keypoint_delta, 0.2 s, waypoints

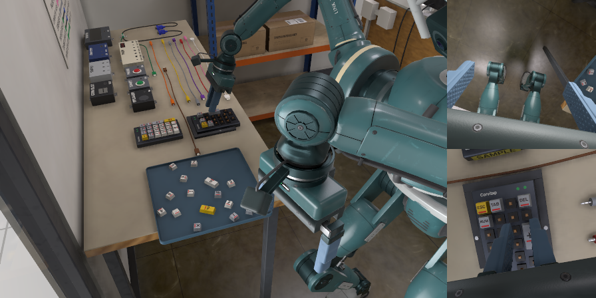R -63 610 948, -33 94 -12, -34 0 94, 21. L 83 418 313, 0 100 0, -53 0 85, 110. Base. Camera 1465, -2 64 77, 100 4 0

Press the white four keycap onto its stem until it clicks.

R485497466514500488499500481 L500500500 B501500500
